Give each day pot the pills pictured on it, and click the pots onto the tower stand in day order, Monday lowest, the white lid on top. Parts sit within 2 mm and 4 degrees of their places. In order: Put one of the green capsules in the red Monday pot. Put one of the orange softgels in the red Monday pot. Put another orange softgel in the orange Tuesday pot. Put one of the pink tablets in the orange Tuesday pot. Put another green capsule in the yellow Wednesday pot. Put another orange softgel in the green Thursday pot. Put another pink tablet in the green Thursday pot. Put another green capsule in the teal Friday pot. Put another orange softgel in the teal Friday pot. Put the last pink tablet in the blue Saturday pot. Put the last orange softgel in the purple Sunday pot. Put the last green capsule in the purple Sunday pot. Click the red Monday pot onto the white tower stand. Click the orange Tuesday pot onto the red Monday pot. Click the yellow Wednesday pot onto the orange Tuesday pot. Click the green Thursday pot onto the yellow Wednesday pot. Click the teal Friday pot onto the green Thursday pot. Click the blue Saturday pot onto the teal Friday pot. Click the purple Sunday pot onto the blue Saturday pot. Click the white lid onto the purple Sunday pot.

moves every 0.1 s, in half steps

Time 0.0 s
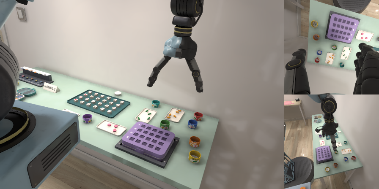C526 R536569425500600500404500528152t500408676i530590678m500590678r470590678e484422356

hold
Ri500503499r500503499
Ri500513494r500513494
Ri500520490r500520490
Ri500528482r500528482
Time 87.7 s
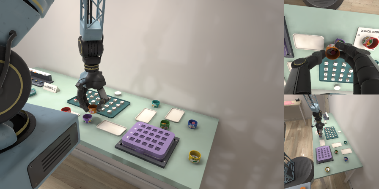C526 R447614450500600500409500541035t500472675i530519677m500531678r470595676e465440404

R363500535
R371500535501502501500
R388500530
R418502523501502501500
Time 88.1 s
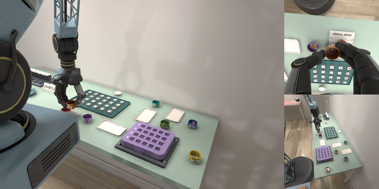C526 R423615456501600500409501542035t500472675i530519677m500531678r470595676e449443411

R453502513t500534485i500480492m500465486r500499500
R480508506t500529488i500484494m500469488r500497501
R496518501t500525491i500488496m500472491r500498501
R500526500
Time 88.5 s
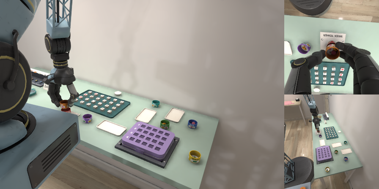C526 R414617459500600500410500543036t500472675i530519677m500531678r470593677e445444414

R501526499i500487495m500472490r500501500
R501518499
R500508500t500527489i500486494m500471489
Rt500530487i500483493m500468488
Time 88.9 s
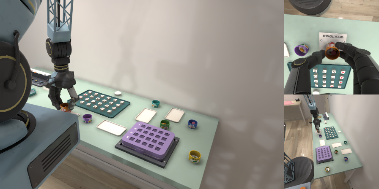C526 R414620459500600500409500543036t500472675i530519677m500531678r470594677e444447416

Rt500534485i500481493m500465487
Rt500536484i500480492m500464486
R501506499
R501510499
R501514499
R500518500
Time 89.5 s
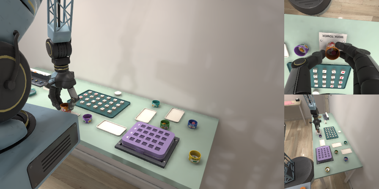C526 R415620459500600501409499542035t500472675i530519677m500531678r470594677e444447417

R499522499
R499522499t500535483i500477489m500467488
R499524499
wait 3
R500514497
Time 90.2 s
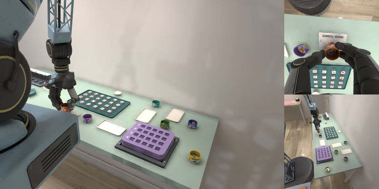C526 R415621459499600501410499543035t500472674i530518675m500530677r470594677e444447417

R501504499
R501502499
R500498497
hold
Rt500533486i500479492m500469490
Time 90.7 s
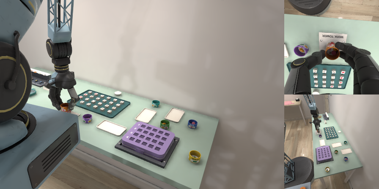C526 R415621459499600501410499543036t500472674i530518676m500531678r470594677e444447416

Rt500534485i500479491m500468489
Rt500535484i500478490m500467488
Ri500477490
R501498499
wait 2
Rt500519494i500488496m500482496
Rt500499500i500499500m500499500
Ri500501500m500501500
R501500499
Rt500500499i500500499
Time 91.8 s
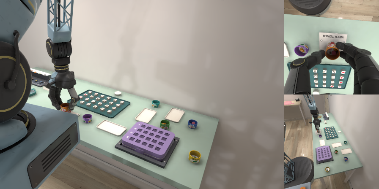C526 R415620458500600501409499542040t500470675i530520677m500533678r470594677e444447416

Rt500499500i500500499m500500499
Rt500495500i500505500m500504500r500502499
Rt500489501i500515501m500508500r500516491
R500500500t500486501i500524501m500512500r500523487
Rt500487501i500521501r500523486
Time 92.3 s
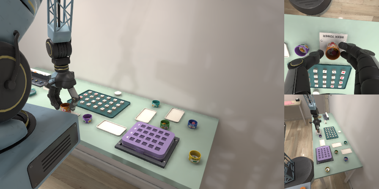C526 R415620458500600500409500543056t500461675i530533677m500540678r470607670e444447416

Rt500493501i500511501m500505500r500515489
Rt500497500m500501500r500508493
Rm500498500r500505496
Ri500499500
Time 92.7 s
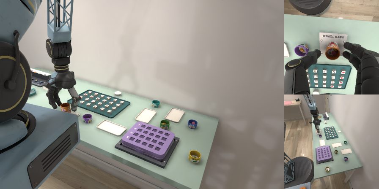C526 R415620458500600500409500543067t500455676i530544678m500545678r470619662e444447416

hold
Rr500503497
R500496500
R499486499
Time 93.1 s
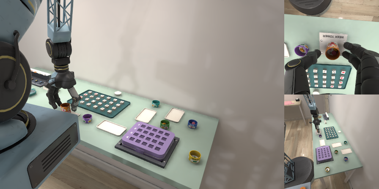C526 R415620458500600500409500542066t500455676i530544678m500544678r470624657e444447416

R501470499
R506452497
R524442490500504500500
R552444476499506501500
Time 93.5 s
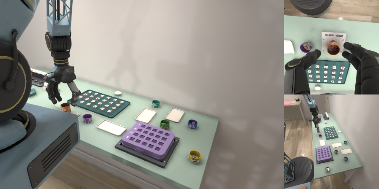C526 R416612458500600501410500543066t500455676i530544678m500544678r470625657e447441410

R583456465499510501500
R613474452500512500500
R627488446499514499500
R630496443499516499500
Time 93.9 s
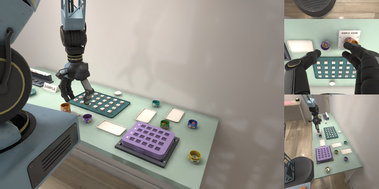C526 R434606450500600501413500549066t500455676i530544678m500544678r470625657e458434398

R632500442497516500500
R632500442500516500500
R632500442500516500500e572492448
R632500442499514499500e571496446
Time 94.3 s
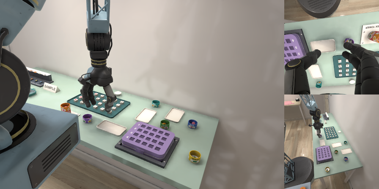C526 R464605437500600501420499560066t500455676i530544678m500544678r470625657e472431388

R630500444499514499500
R630500444499514499500
R630498444500516500500
R632500442500516500500
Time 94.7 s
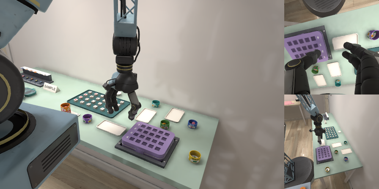C526 R490605426499600500426499567066t500455676i530544678m500544678r470625657e487431376

R632500442499516499500
R630500444499514499500
R630502444500514497500
R632508442500516497500
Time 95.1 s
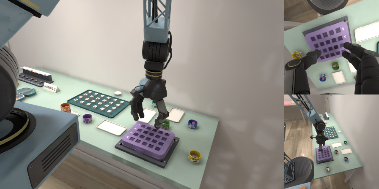C526 R517605414499600500434499575066t500455676i530544678m500544678r470625657e499433363

R629522442499516499500
R629538445500514500500
R629550445500514500500
R622556446500514497500e576558469
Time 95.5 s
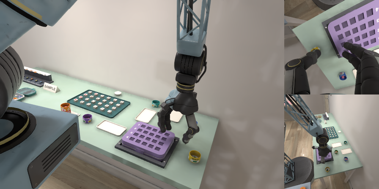C526 R543612403499600500442499581066t500455676i530544678m500544678r470625657e514442354

R600548456500512497500e561550476
R569534470500508497500e541536484
R538518484500504497500e520520494
R516506496e504506501
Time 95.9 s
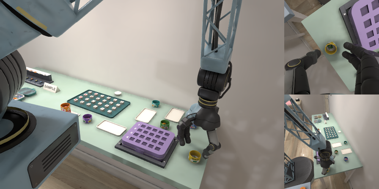C526 R559620396499600500447500585066t500455676i530544678m500543678r470625657e524450350

hold
hold
hold
hold
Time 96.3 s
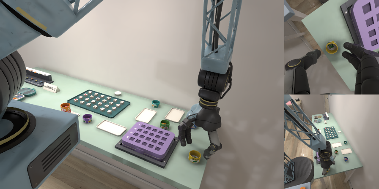C526 R560620396500600500447500585066t500455676i530544678m500543678r470625657e524450350

R499514499t500502500i500498500m500498500
R499528499t500505500i500495500m500495500
R497540500t500509500i500491500m500492500
R499540501t500511500i500489500m500489500
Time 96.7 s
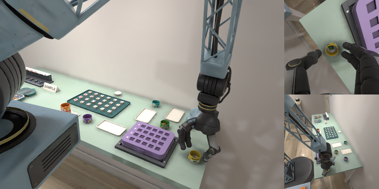C526 R560625396500600500447500585058t500458676i530540678m500540678r470625657e526453352

R499530501t500512500i500488500m500488500
R500516500t500512500i500488500m500488500
R500506500t500512500i500488500m500488500
Rt500499500i500488500m500501500
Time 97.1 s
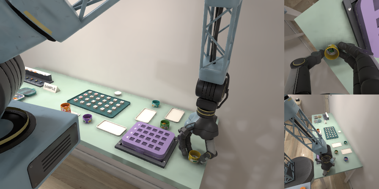C526 R559629396500600500447500585039t500468676i530526678m500530679r470625657e527456354

Rt500507498i500496499m500494498r500499501
Rt500521492i500489495m500482494r500494505
Rt500534485i500480490m500471490r500493506
Rt500537483i500478489m500467488r500493506
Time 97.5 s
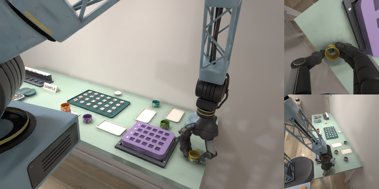C526 R559629396500600500447500585037t500470675i530518676m500531678r470622659e527456354

R500498500t500534485i500480491r500492506
R500484500t500528489i500485494m500471490r500492506
R497466500t500525491i500488496m500474492r500492506
R490434504r500492505
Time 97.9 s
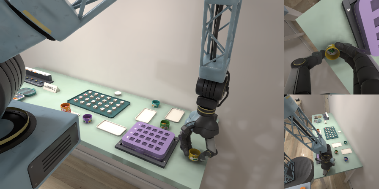C526 R559627396500600500447500585036t500471675i530517676m500531678r470613666e526454353

R476414510500498500500r500492505
R443416525500494500500t500527490i500486494m500472490r500492505
R412436537499490501500t500530488i500483493m500469489r500492504
R385466552499486501500t500533485i500480491m500466487
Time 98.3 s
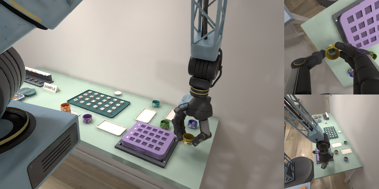C526 R549610400501600500444500583036t500472675i530518676m500531679r470602673e515442351

R373488556499486501500t500535484i500479491m500464486r500496502
R367500559501486501500t500533486i500481492m500466487r500495502
R366500558501484501500t500529488i500484493m500469488r500495502
R367500556500484500500t500526490i500486495m500471490
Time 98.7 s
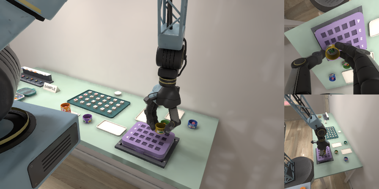C526 R526609410501600500437500578036t500472675i530518676m500531679r470597675e502436364

R366500558499484501500i500487495
R367500559499484501500t500524491i500488495m500472490
R368500558501486501500t500526490i500486494m500471490
R367502556501486501500
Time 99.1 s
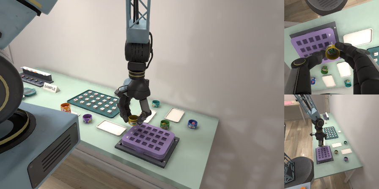C526 R496609423501600500428501569036t500472675i530518676m500531679r470594676e488433378

R367500559501484501500t500524491i500488495m500472490e439500555
R367500559499484501500
R368500558499484501500t500526490i500486495m500471490
R367500559501484501500t500524491i500488495m500472490
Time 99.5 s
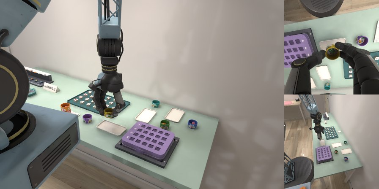C526 R469609435501600499421501561036t500472675i530518676m500531679r470594676e474433390

R366500558501486501500
R367500556501486501500
R368500558501484501500
R368500558501484501500
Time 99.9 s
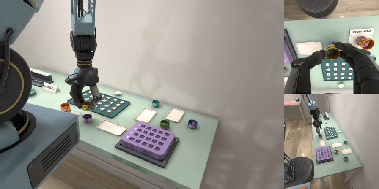C526 R441609447501600500415500552036t500472675i530518676m500531679r470594676e459435400

R370498556500486500500
R385500549499488501500
R407500540500490503500
R445502524501492501500t500526490i500486495m500471489
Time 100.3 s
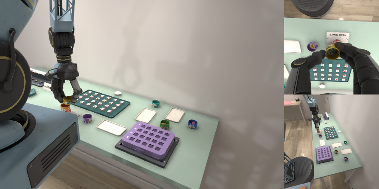C526 R418609457500600499410501544036t500472675i530518676m500531679r470594676e448439408

R475504511
R493514504t500524491i500488495m500472490
R501522501
R503524500
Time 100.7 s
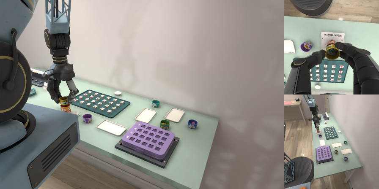C526 R414612458500600500410500543036t500472675i530518676m500531679r470594676e445441411

R500520500
R499512499
hold
Rt500528489i500486495m500469489
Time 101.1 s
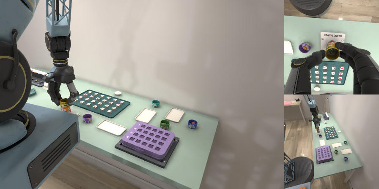C526 R414614458500600500410500543036t500472675i530518676m500531678r470594676e445443412

Rt500531487i500483493m500467487
R500506500t500535485i500480492m500464486
R500510500
R500516500i500481492
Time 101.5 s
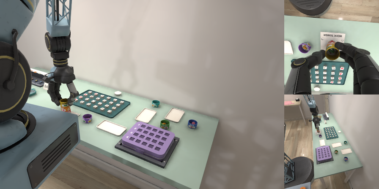C526 R414614459500600500410500543036t500472675i530517676m500531678r470594676e445443413

R500522500
R501524499t500535483i500479490m500467488
hold
R500522500
hold
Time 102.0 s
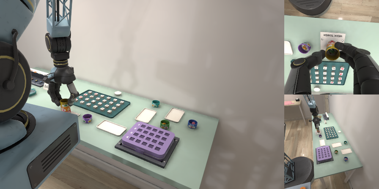C526 R414615459500600500410500543036t500472674i530517675m500531677r470594676e445443413

hold
R501512499
R501504499
R501500499
R500498497
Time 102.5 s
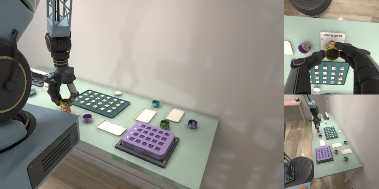C526 R414615458500600500410499543036t500472674i530517675m500531678r470594676e445443413

hold
R501498499t500531487i500483493m500471490r500498501
Rt500529489i500485494m500472491
Rt500532487i500482493m500470490r500499500
Rt500526490i500485494m500475493r500501500
Rt500509497i500495498m500491498r500501500
R501500499t500499500i500500499m500499500
Ri500501500m500501500
Rt500499500
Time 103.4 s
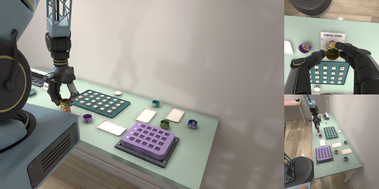C526 R415614458500600500410500543041t500470675i530519676m500534678r470594677e445443412

R500502500
Rt500497500i500502500m500502500
Rt500492500i500510501m500506500r500510495
Rt500486500i500522501m500510499r500517491
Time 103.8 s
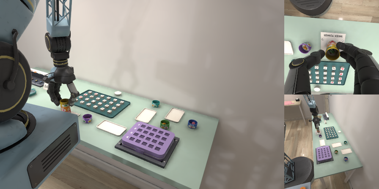C526 R415615458500600500410500543048t500466675i530524677m500537678r470598675e445443413

R500500500t500485500i500525501m500511499r500523486
Rt500490501i500516501m500507500r500519487
Rt500496501m500502501r500514490
Ri500501501r500509493
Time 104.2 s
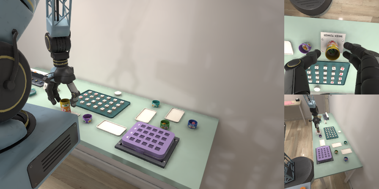C526 R415615458500600500410500543068t500454676i530544678m500545678r470621660e444443413

Rm500498500
Rr500502498
Rr500501499
R500498500
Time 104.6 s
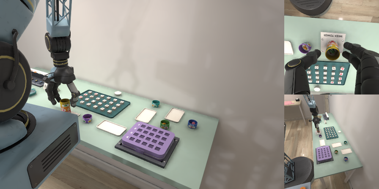C526 R415615458500600500410500543066t500454676i530544678m500544678r470623659e444443413

R500484500r500503497
R499470501
R503456500
R508454497
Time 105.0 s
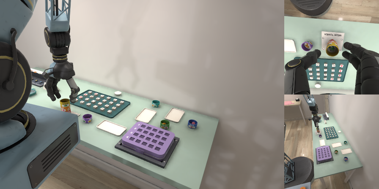C526 R415608458500600500410500543066t500455676i530544678m500544678r470622659e446440409

R534466497
R561484493
R598498493e566496479
R622500489
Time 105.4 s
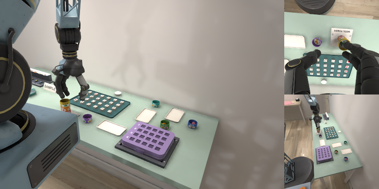C526 R429605457500600500410500543066t500455676i530544678m500544678r470622659e454437403

R634500485
R636500486
R634500487
R636500486
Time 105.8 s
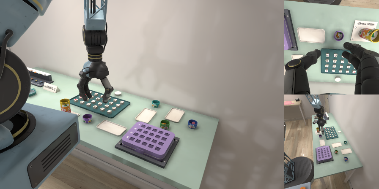C526 R457605455500600500409500543066t500455676i530544678m500544678r470622659e471437397

R636500486
R636500486
R636500486
R636500486
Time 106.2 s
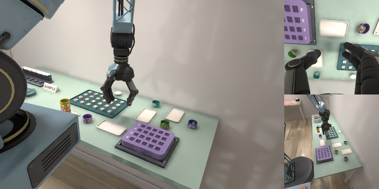C526 R484605452500600500409500543066t500455676i530544678m500544678r470622659e486438389

R634500485
R634502487
R634514487e574534469
R634532487e576546477
